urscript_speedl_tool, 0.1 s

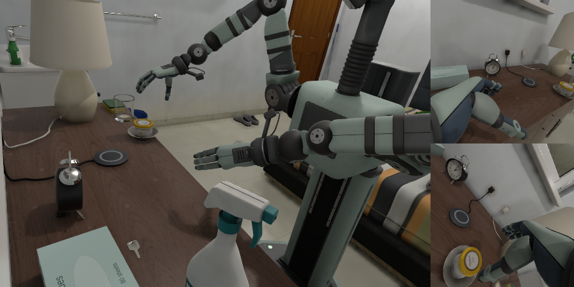R -167 311 944, -30 95 -7, -84 -30 -45, 81, tips 12 -10 103, 17 89 104, 3 90 105, -11 90 102. L 46 344 629, -39 57 72, 88 -1 48, 81, tips 13 11 103, 17 -87 105, 3 -89 105, -10 -90 102. Camera 1281, 6 44 89, 99 -14 0

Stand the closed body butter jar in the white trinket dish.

halt
